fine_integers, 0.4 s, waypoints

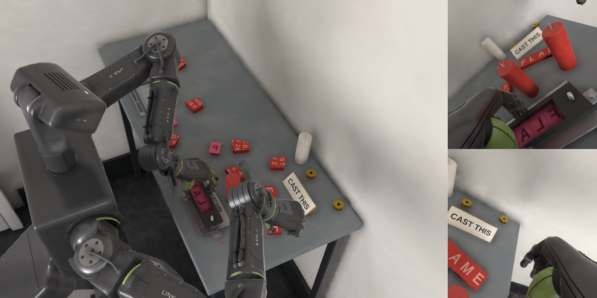R 466 -236 105, 3 3 -100, 97 -23 3, 28, tips 15 17 124, 15 77 125, 6 43 74, -10 40 66, -22 39 60. L 327 -11 43, -1 1 -100, -100 0 1, 49, tips 16 -14 125, 24 -78 126, 7 -78 125, -10 -43 56, -22 -42 51. Base. Camera 78 -719 1116, 27 59 -76, 91 -42 0
46630,-23620,10529,-24601,-19505,-665,2828,1483,1671,12415,1498,7659,12521,614,4338,7407,-1001,4044,6582,-2159,3946,5957,32685,-1078,4304,22195,-22196,-263,4947,1564,-1392,12459,2412,-7841,12555,675,-7836,12526,-1010,-4342,5575,-2199,-4188,5053,0,0,0

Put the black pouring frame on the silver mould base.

54138,-22317,9062,-26317,-16411,-3133,2658,1493,1661,12416,1484,7583,12519,614,4348,7370,-1004,4049,6634,-2087,3956,5903,32677,-1073,4330,22317,-22161,-186,7133,1566,-330,12459,2410,-8942,12550,677,-8947,12529,-1010,-4042,5975,-2199,-4038,5403,-55,11,-3
